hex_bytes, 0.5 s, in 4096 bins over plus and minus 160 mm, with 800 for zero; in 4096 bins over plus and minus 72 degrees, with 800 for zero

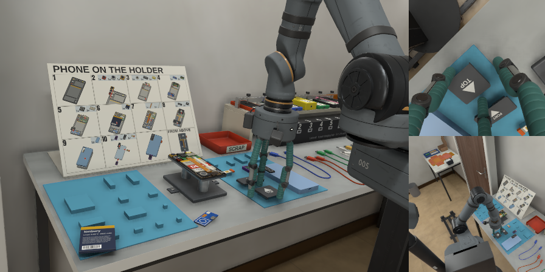R 181 366 783, -1 100 1, -83 0 -56, 67. Base. Camera 390, 3 30 95, 100 -10 0

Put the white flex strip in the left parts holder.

7D28247717F98018007AD800800800
